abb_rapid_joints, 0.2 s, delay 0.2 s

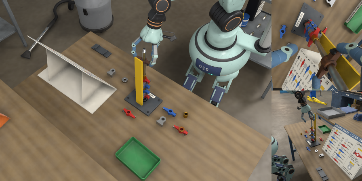R joints 34 -4 119 20 42 -39, 361 -199 298, 30 -4 -95, 95 -12 30, 80, tips 0 -47 147, 43 24 147, -43 23 146. Torso joints 205. Base. Camera 1076 217 1171, -49 -33 -80, -53 85 -2
MoveAbsJ [34.0,-4.2,119.3,20.0,42.2,-38.6], vmax, fine, tool0;
g_MoveTo 80.4;
Set_thumb [0.0,-47.0,146.8];
Set_index [42.7,23.6,146.7];
Set_middle [-42.9,23.4,146.4];
Set_torso [205.0];
Set_base [0.0,0.0,0.0];

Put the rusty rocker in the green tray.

MoveAbsJ [30.9,1.5,102.6,7.1,65.5,-25.9], vmax, fine, tool0;
g_MoveTo 65.3;
Set_thumb [0.0,-47.0,146.9];
Set_index [30.7,22.6,145.7];
Set_middle [-32.9,23.3,146.4];
Set_base [-0.1,0.1,0.0];
